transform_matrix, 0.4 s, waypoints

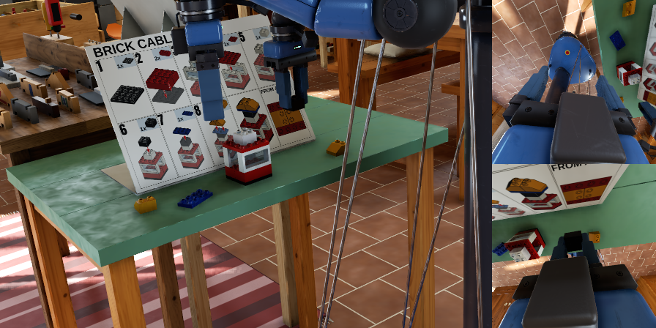R 344 -129 116, 0 0 -100, -31 -95 0, 31. L 244 230 214, 0 0 -100, 64 -77 0, 94. Base. Camera -399 967 460, 59 -73 -34, -80 -60 -10
right matrix: 0.950 -0.314 0.004 0.344 -0.314 -0.950 -0.003 -0.129 0.005 0.001 -1.000 0.116; gripper: 0.031
left matrix: 0.766 0.643 0.000 0.244 0.643 -0.766 -0.002 0.230 -0.001 0.001 -1.000 0.214; gripper: 0.094
base: 0.000 0.000 0.000

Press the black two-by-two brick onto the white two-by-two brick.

right matrix: 0.954 -0.301 -0.001 0.360 -0.301 -0.954 0.004 -0.031 -0.002 -0.003 -1.000 0.127; gripper: 0.000
left matrix: 0.766 0.642 0.000 0.244 0.642 -0.766 -0.003 0.230 -0.002 0.003 -1.000 0.214
